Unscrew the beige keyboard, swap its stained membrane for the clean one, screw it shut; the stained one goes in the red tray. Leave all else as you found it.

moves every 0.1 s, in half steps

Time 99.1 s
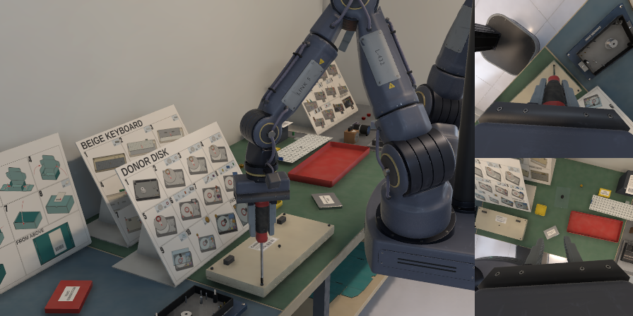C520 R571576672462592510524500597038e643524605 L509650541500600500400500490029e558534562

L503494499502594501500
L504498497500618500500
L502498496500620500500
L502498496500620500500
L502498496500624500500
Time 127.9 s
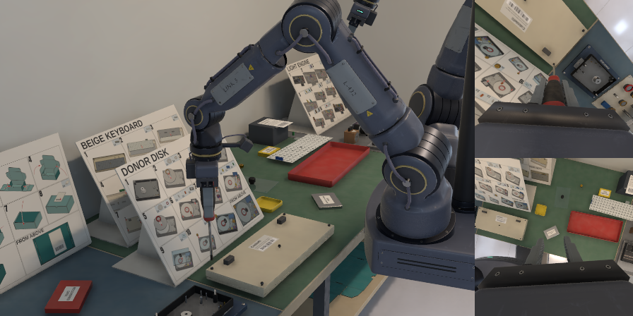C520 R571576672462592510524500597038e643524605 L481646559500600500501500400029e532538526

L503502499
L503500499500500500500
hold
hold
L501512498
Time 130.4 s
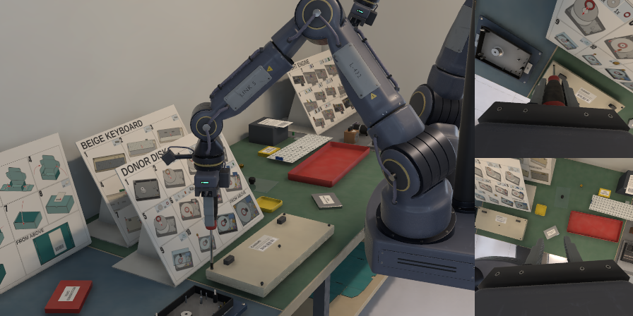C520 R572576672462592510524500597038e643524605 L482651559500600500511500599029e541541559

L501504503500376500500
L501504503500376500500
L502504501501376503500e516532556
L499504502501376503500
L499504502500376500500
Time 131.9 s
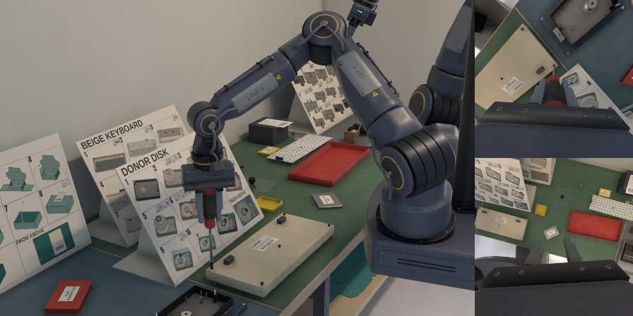C520 R571576672462592510524500597038e643524605 L481650559500600500401500484029e547554580

L503492499499594502500
L505496498500618500500e492466461
L504498497500620500500
L504498497500622500500
L502498496500620500500
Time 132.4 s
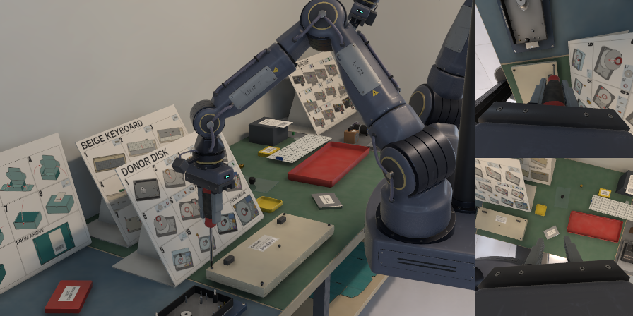C520 R571576672462592510524500597038e643524605 L482650559500600501440499580029e545545569

L502498496500624500500e487476452
L503498495499620502500
L502498496499622502500
L502498496498622499500
L500498496498622499500
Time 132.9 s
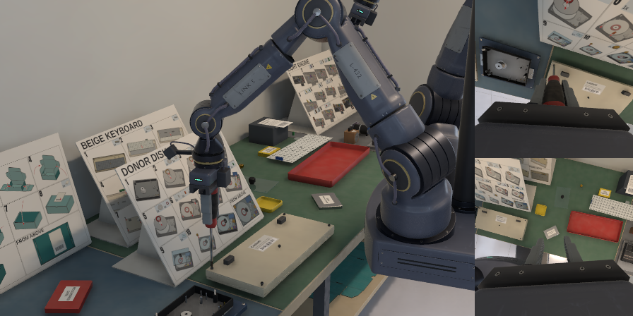C520 R572576672462592510524500597038e643524605 L482650559500600500545500590029e541539555

L499498497500620500500e485490453
L499498497500624500500
L501498498499622502500
L501498498499622502500
L500500500500620500500e486500460
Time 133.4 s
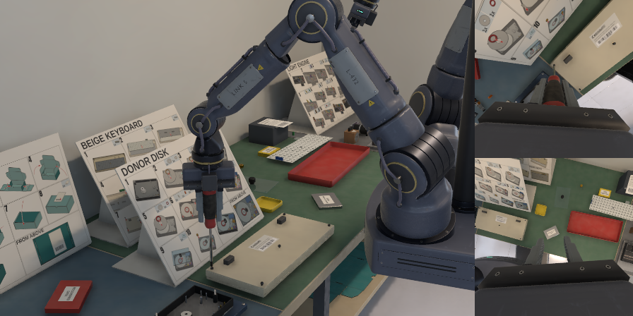C520 R572576672462592510524500597038e643524605 L481650558499600500600501498029e537537542

L498498499500620500500
L500498500500620500500
L500498500500622500500
L501500503500624500500e487504467
L501498503500622500500
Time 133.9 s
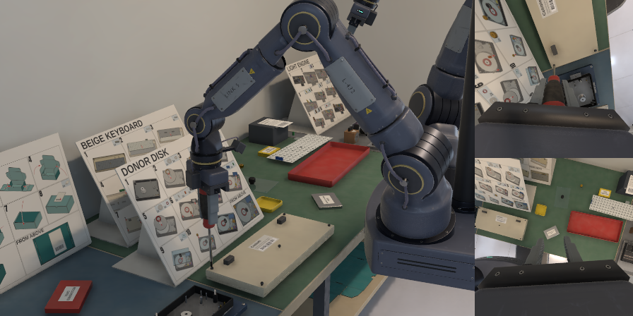C520 R571576672462592510524500597038e643524605 L481650559500600500542500409029e532538532

L501498503499614502500
L500504500499572502500
L503510499500518500500
L503508499501454498500
L504506497503404499500
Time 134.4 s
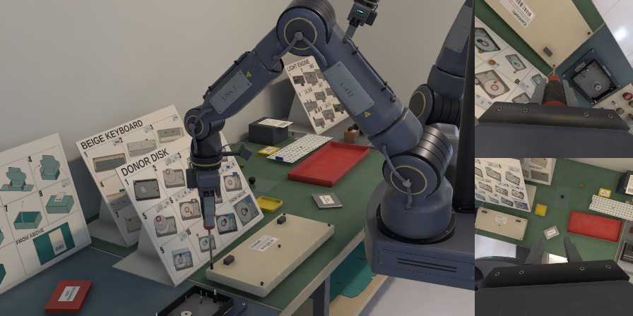C520 R572576672462592510524500597038e643524605 L481651559500600500513500401029e530540529

L502502496500380500500e514492540
L504502497499376502500
L504502497499374502500
L504502497500376500500
L504502497500376500500e516500550
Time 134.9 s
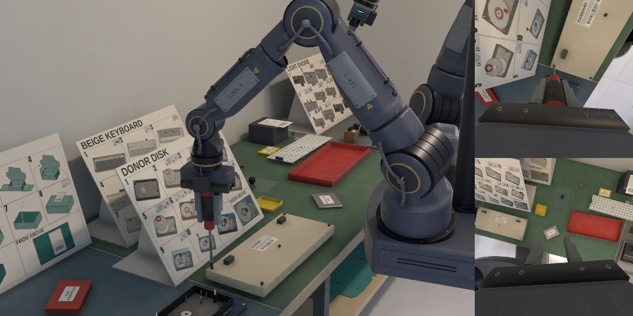C520 R572576672462592510524500597038e643524605 L481651558500600501598500478029e534538538

L504502500500374500500
L504502500500376500500
L504502500500378500500
L504502500500376500500e518510555
L504502502500376500500
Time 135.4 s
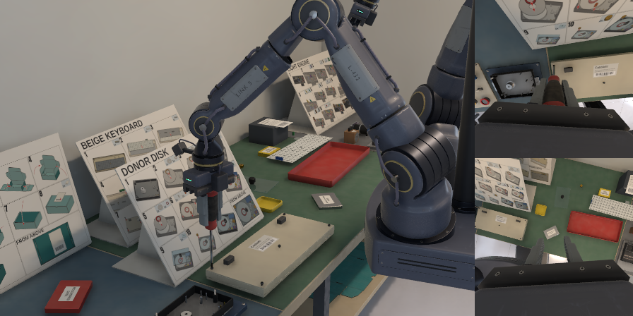C520 R571576672462592510524500597038e643524605 L482651558500600500571500570029e539539551

L504502502500374500500
L504502502500374500500e515518558
L501502503500374500500
L501502503500376500500
L501502503500378500500e514528555
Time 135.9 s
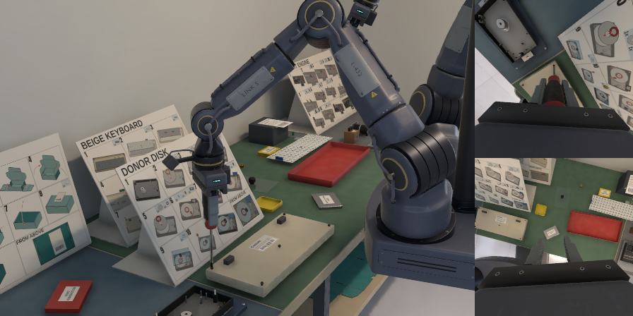C520 R572576672462592510524500597038e643524605 L482651559500600500467500594029e543543564

L501502503502376501500
L499502502502376501500
L499502502500376500500e513538552
L497502501500374500500
L500502500499386502500
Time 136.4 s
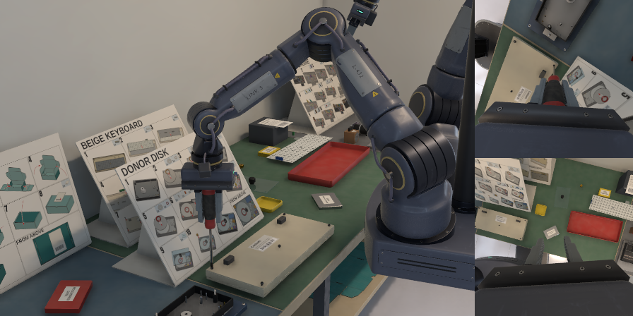C520 R572576672462592510524500597038e643524605 L481651559500600500400500500029e546552577

L500502500501428503500
L500502500501472503500
hold
hold
L500496500
L501490498500508500500e504498502
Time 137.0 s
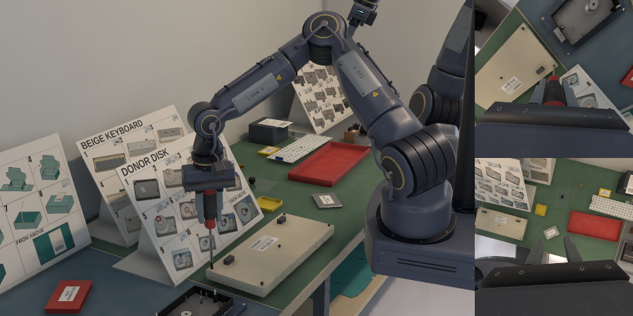C520 R572576672462592510524500597038e643524605 L481651559500600500402500478029e547554580

L501490498500550500500e501486489
L503494499501594503500e498470471
L505498498501614503500
L505498498500620500500
L504498497498624499500
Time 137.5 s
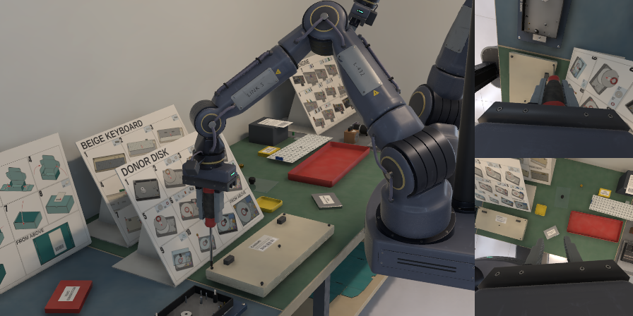C520 R572576672462592510524500597038e643524605 L482650559499600501416499554029e546547572

L502498496498624499500e486472454
L502498496500622500500
L502498496500620500500
L502498496500622500500e488480450
L502498496500622500500
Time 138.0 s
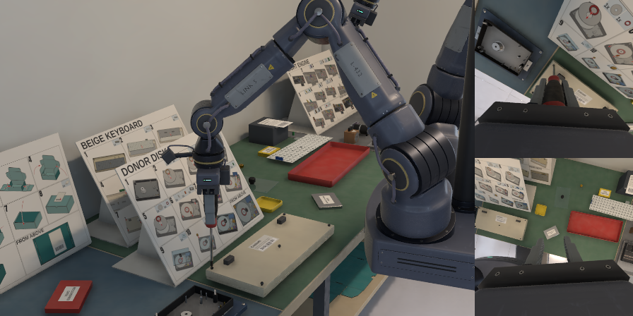C520 R571576672462592510524500597038e643524605 L482650559500600500514500599029e542540559

L500498496499620502500
L500496496499622502500e485488453
L499498497500620500500
L499498497500622500500
L499498497500620500500
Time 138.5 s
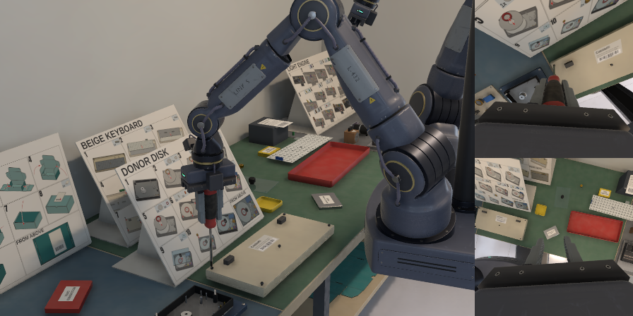C520 R572576672462592510524500597038e643524605 L481650558500600500591500542029e537537545

L500498500500622500500e486500460
L500498500499622502500
L500498500499624502500
L500498500500622500500
L499500502500622500500e485506466
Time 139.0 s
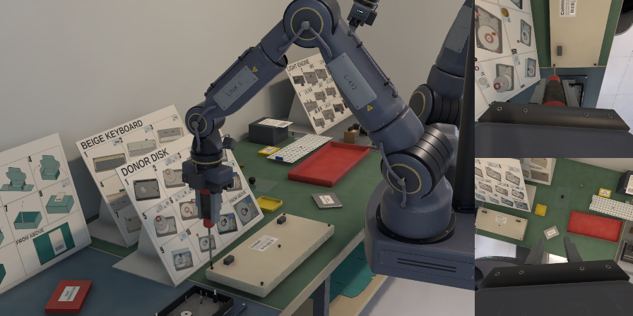C520 R572576672462592510524500597038e643524605 L481650558500600500569501428029e533538534

L501500503500622500500
L501498503499614502500
L502502501499572502500
L503508499500520500500
L503508499501454498500
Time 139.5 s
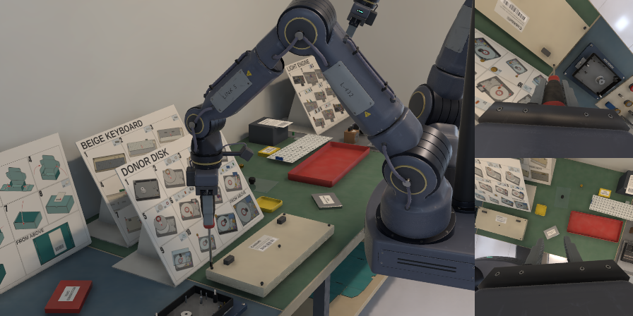C520 R572576672462592510524500597038e643524605 L481651559500600500502500400029e531539528

L502504496500404500500
L502502496500382500500e515494543
L504502497500376500500
L504502497499378502500
L504502497499378502500
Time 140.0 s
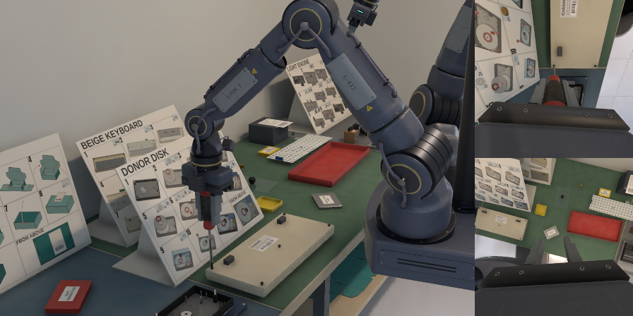C520 R571576672462592510524500597038e643524605 L481651558500600500585500447029e534538537

L504502497500374500500
L503502499500376500500e516502552
L504502500500376500500
L504502500500376500500
L504502500500374500500e517510554
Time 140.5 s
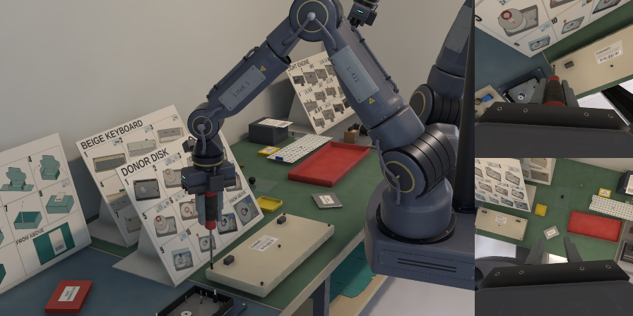C520 R572576672462592510524500597038e643524605 L482651558500600500585500553029e538538548

L504502502500376500500
L504502502500374500500
L504502502500374500500e517518559
L502502501500374500500
L501502503500376500500
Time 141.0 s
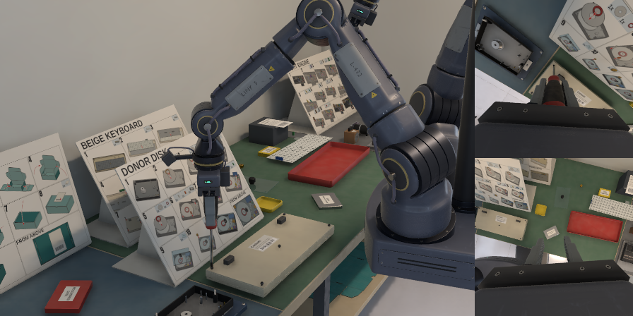C520 R571576672462592510524500597038e643524605 L482651559500600501499499600029e542542562

L501502503500376500500
L501502503500376500500e515534558
L499502502500374500500
L499502502500378500500
L500502500499374502500
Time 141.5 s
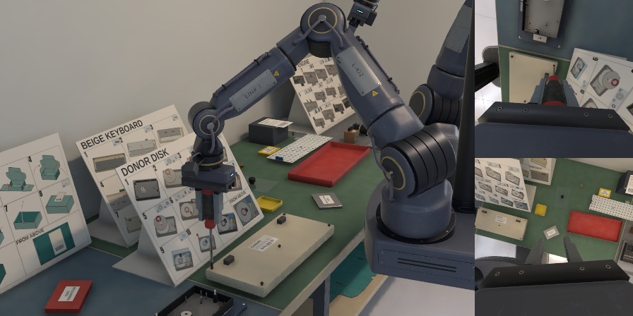C520 R571576672462592510524500597038e643524605 L482651559500600500406500533029e545550575

L500502500501384503500e510538544
L500502500502424501500
L500502500500472500500
hold
hold
L501496498
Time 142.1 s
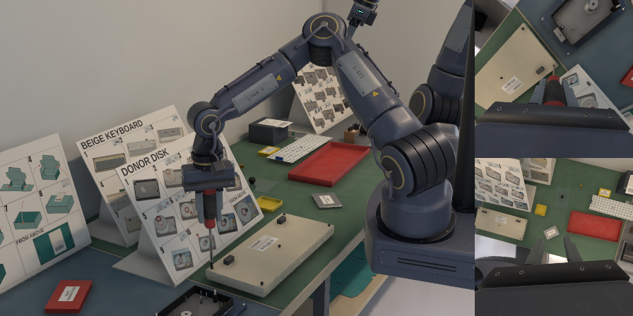C520 R572576672462592510524500597038e643523605 L481651560500600500402500479029e547555581

L501492498501506503500
L503490499499548502500
L503492499499594502500
L504496497500618500500e491466458
L504498497500620500500
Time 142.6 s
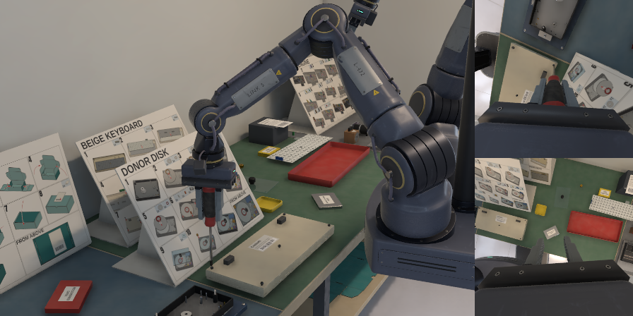C520 R572576672462592510524500597038e643524605 L482650559499600500406499535029e546549575

L504498497500620500500
L504498497500620500500e488472455
L502498496500622500500
L502498496499620502500
L502498496499624502500
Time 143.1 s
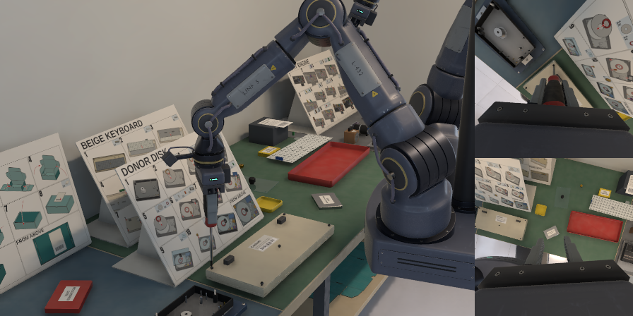C520 R571576672462592510524500597038e643524605 L482650559499600501491499600029e543541562

L502498496498622499500
L500498496498622499500e484488455
L499498497500622500500
L499498497500622500500
L499498497499624502500
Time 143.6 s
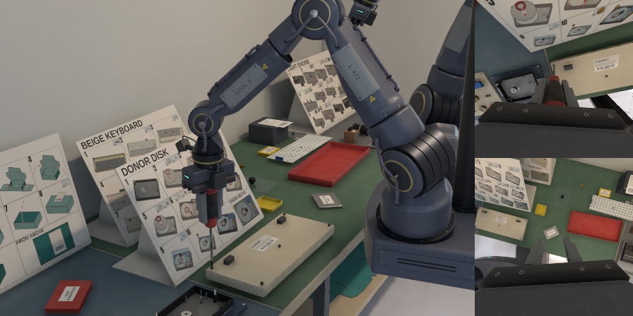C520 R571576672462592510524500597038e643524605 L482650558500600500586500551029e538538548

L499498497499620502500e486496458
L501498498500622500500
L500498500500620500500
L500498500500622500500e485502462
L499498502500624500500
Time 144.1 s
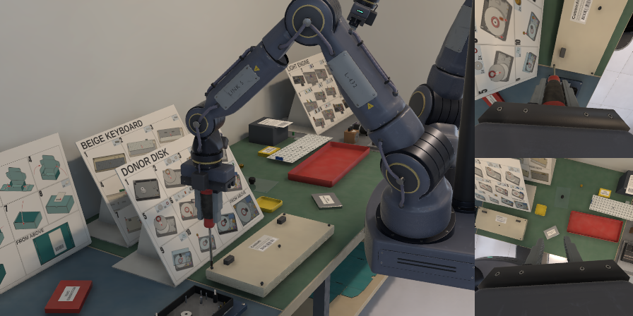C520 R571576672462592510524500597038e643524605 L481650558500600500584501446029e534537537

L499500502500622500500
L500500500500620500500
L502498501499612502500
L502502501499574502500
L502508501500520500500e496506503
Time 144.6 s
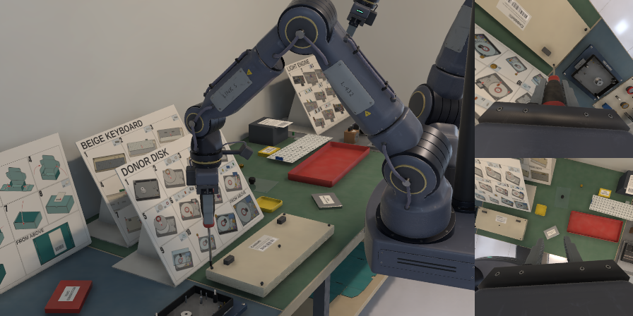C520 R571576672462592510524500597038e643523605 L481650559499600500505500400029e531539528

L503508499501454498500e503502521
L502504496500404500500e509496533
L502502496499382502500
L504502497500378500500
L504502497500374500500
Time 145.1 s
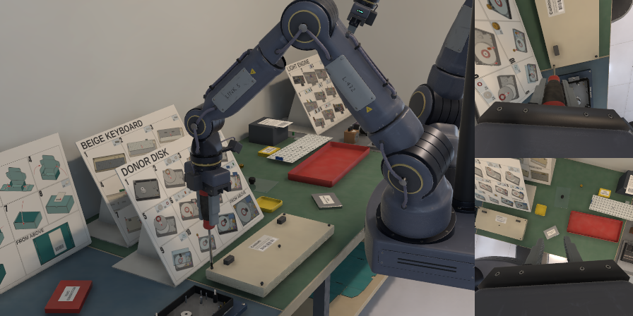C520 R572576672462592510524500597038e643524605 L481651558500600501571500429029e533538535

L504502497500376500500e517498548
L505502498500374500500
L504502500499376502500
L504502500500374500500
L504502500500376500500e515508553
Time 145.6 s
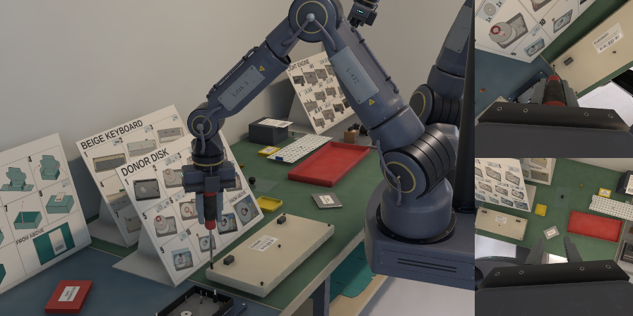C520 R572576672462592510524500597038e643524605 L481651558500600500595500533029e537538546

L504502502500374500500
L504502502500378500500
L504502502500376500500e516516556
L502502501502374501500
L502502501500376500500
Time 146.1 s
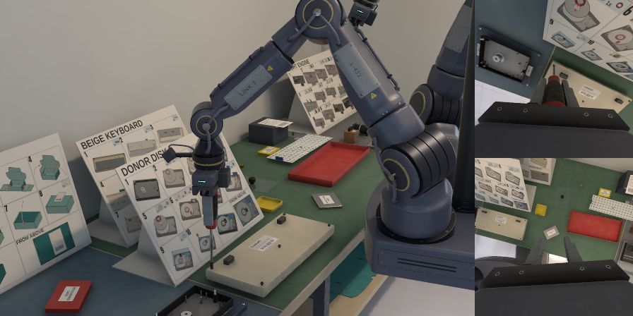C520 R571576672462592510524500597038e643524605 L482651559500600500511500599029e541541560

L501502503500376500500e517528559
L501502503500376500500
L501502503500376500500
L499502502500376500500
L499502502500374500500e512538554
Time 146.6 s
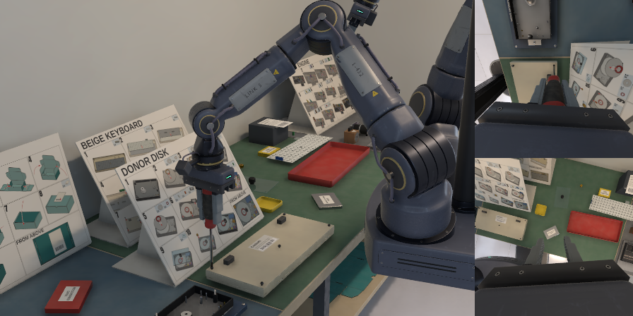C520 R572576672462592510524500597038e643524605 L482651559500600500415500553029e545548573

L500502500499376502500
L500502500499384502500
L500502500501426503500
hold
L501502498500494500500
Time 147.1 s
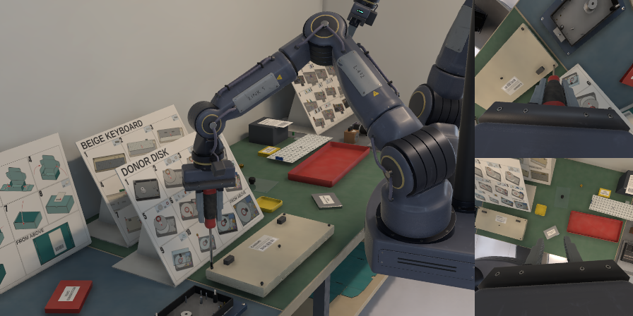C520 R572576672462592510524500597038e643524605 L481651560499600500402499479029e547555581

hold
L501502498
hold
L501496498
L501490498502506501500
L503490499501548503500e503486488
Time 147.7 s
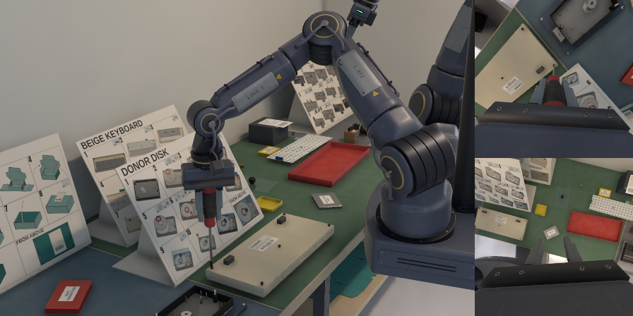C520 R571576672462592510524500597038e643524605 L481650560500600501401500484029e547554581

L505494498499594502500
L505498498498618499500
L502498496500620500500
L502498496500622500500e488468455
L504498497500622500500
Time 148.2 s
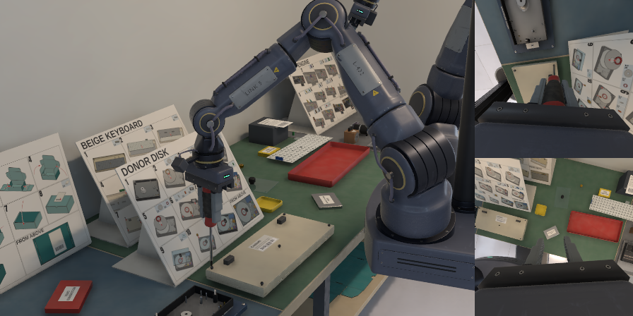C520 R571576672462592510524500597038e643524605 L482650559500600500439500579029e545546571

L504498497500622500500
L502498496499622502500e488476450
L500498496499620502500
L502498496500622500500
L500498496500622500500e484486450
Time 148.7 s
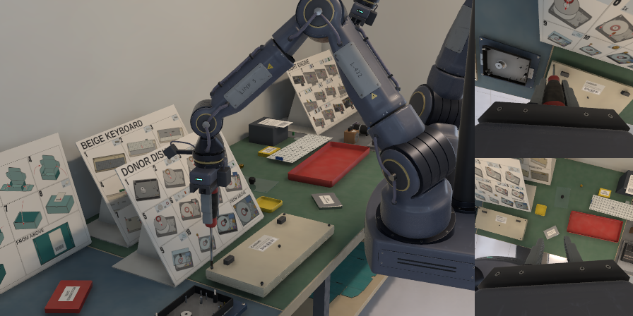C520 R571576672462592510524500597038e643524605 L482650559500600501544500590029e541539557

L499498497500622500500
L499498497499624502500
L499498497499620502500
L501498498500620500500e484496459
L500498500500622500500
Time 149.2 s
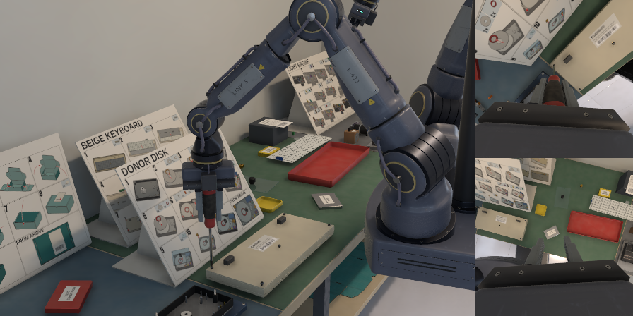C520 R571576672462592510524500597038e643524605 L481650558500600501600500498029e537537544

L500498500499620502500
L498498499499622502500
L500498500500620500500
L499498502500620500500e487506467
L501498503499622502500
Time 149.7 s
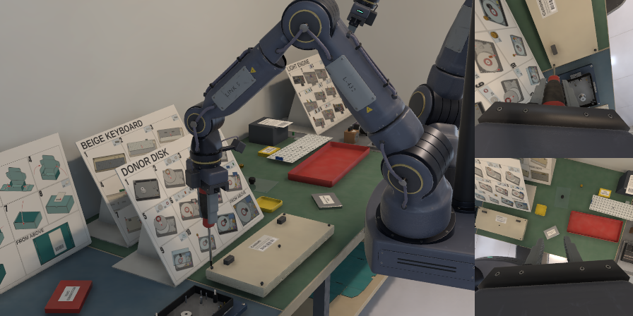C520 R571576672462592510524500597038e643524605 L481650559499600500542501409029e533538533

L501500503499612502500
L503504499500572500500
L503508499500520500500
L503508499500454500500
L501504498500404500500
